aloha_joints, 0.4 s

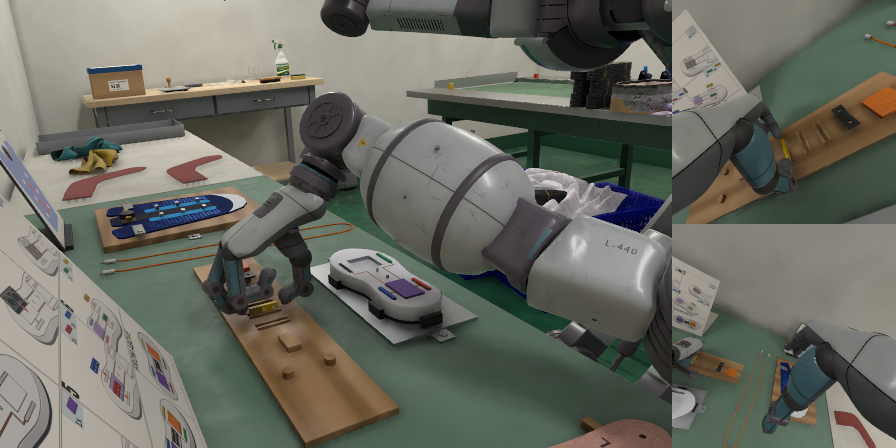R joints 126 48 -56 118 -105 107 -119, 654 -171 439, 0 0 -100, 100 0 0, 119, tips 21 -14 152, 30 130 154, 6 130 155. L joints 78 34 -53 113 23 -96 66, 745 108 17, 1 1 -100, -97 -22 -2, 25, tips 24 -27 134, 25 -90 135, 9 -54 92. Torso joints 377. Camera 795 776 351, -21 -92 -32, -97 24 -7
[1.354, 0.600, -0.933, 1.966, 0.398, -1.673, 1.150, 0.21, 0.024, -0.027, 0.134, 0.025, -0.090, 0.135, 0.009, -0.054, 0.092, 2.194, 0.844, -0.980, 2.061, -1.838, 1.859, -2.072, 1.00, 0.021, -0.014, 0.152, 0.030, 0.130, 0.154, 0.006, 0.130, 0.155, 0.377]

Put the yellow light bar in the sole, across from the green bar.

[1.354, 0.600, -0.933, 1.966, 0.398, -1.673, 1.151, 0.13, 0.025, -0.033, 0.134, 0.026, -0.081, 0.135, 0.009, -0.055, 0.092, 2.194, 0.844, -0.980, 2.061, -1.838, 1.859, -2.072, 1.00, 0.021, -0.014, 0.152, 0.030, 0.130, 0.154, 0.006, 0.130, 0.155, 0.377]
